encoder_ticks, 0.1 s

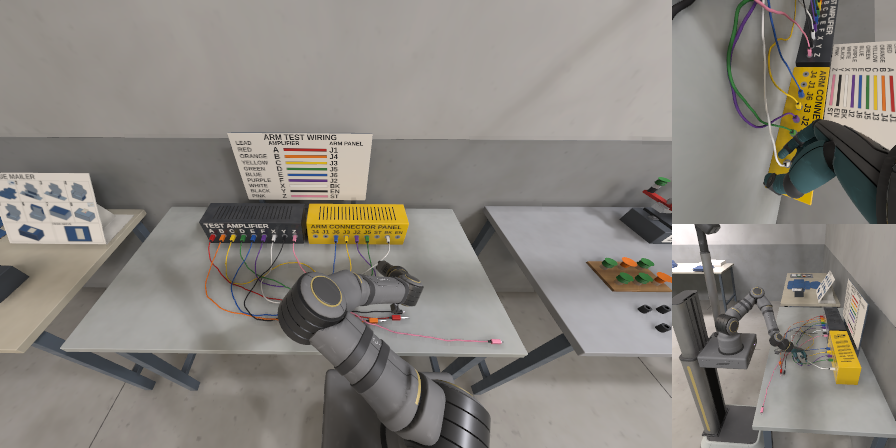R joints -63 65 -64 135 -23 -56 10, 494 -17 80, 51 -47 -72, 68 73 0, 15, tips 13 20 104, 13 58 105, 6 36 62. Torso joints 584. Base. Camera 21 161 759, 71 2 -70, 3 -100 0
1327,2783,1318,3583,1781,1416,2164,15,13,20,104,13,58,105,6,36,62,584,0,0,2048

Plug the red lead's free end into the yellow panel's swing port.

1177,2772,1339,3663,1949,1592,2201,15,13,21,104,13,59,105,5,37,61,585,0,0,2048
